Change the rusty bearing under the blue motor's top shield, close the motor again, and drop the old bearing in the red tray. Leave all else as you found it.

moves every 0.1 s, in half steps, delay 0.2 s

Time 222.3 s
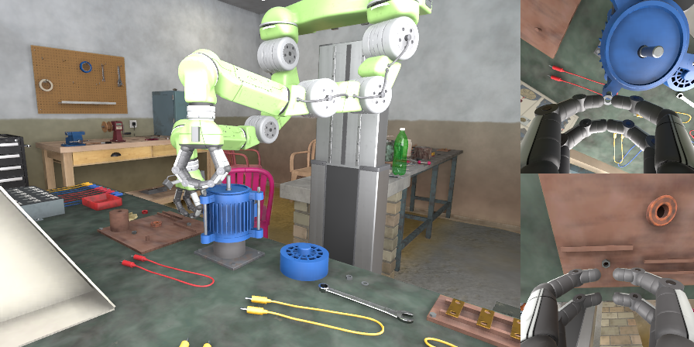C511 R449579500506600507424500565015t518485631i518515631m482515630r482485631e502515549 L468541429499600491599500490008t518512631i518488631m482494630r482506630e536490470

hold
L504500501
hold
hold
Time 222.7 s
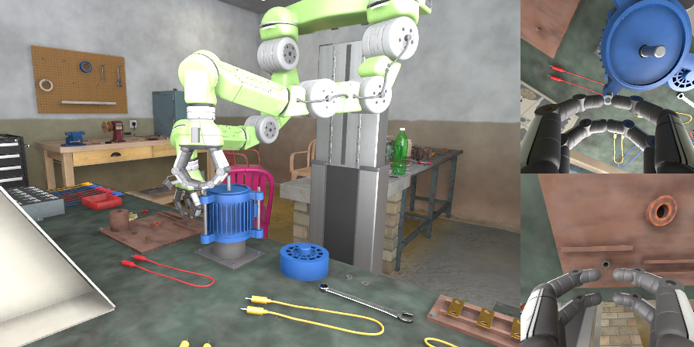C511 R449579500506600507424500565015t518485631i518515631m482515630r482485631e502515549 L467541429499600491599500490008t518512631i518488631m482494630r482506630e536491470

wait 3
R503498500
R504498498 L503498500
L506498500
hold
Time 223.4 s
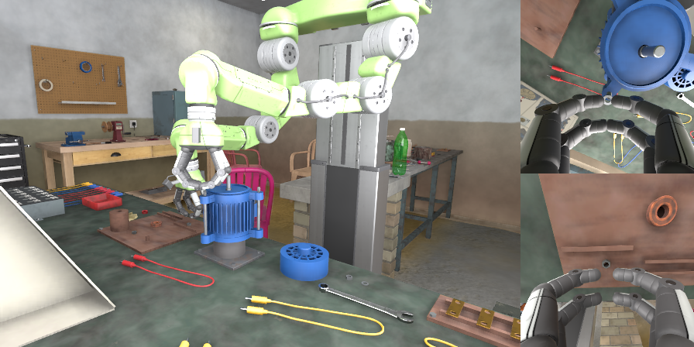C511 R449579500506600507424500565015t518485631i518515631m482515630r482485631e502515549 L468541429499600491599500490008t518512631i518488631m482494630r482506630e536491470

hold
L502498501
L502500501
R502500501 L502504501
R500504500 L504506501
